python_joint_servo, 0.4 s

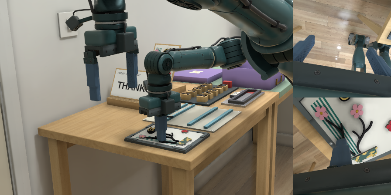R joints 69 -4 -81 76 67 -94 97, 420 100 26, 0 -1 -100, -33 -94 1, 0. L joints -11 112 20 117 113 -88 33, 353 369 232, 0 0 -100, 0 -100 0, 110. Torso joints 334. Base. Camera -160 984 420, 56 -79 -26, -82 -57 -4
right.servo_j([1.199, -0.069, -1.420, 1.330, 1.165, -1.649, 1.696])
right.gripper.move(0.000)
left.servo_j([-0.183, 1.947, 0.350, 2.046, 1.967, -1.532, 0.570])
left.gripper.move(0.110)
torso.move(0.334)
base.move(0.000, 0.000, 0.000)

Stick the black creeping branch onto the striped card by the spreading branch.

right.servo_j([1.247, 0.002, -1.367, 1.383, 1.210, -1.705, 1.639])
right.gripper.move(0.027)
left.servo_j([-0.184, 1.949, 0.352, 2.046, 1.969, -1.532, 0.570])
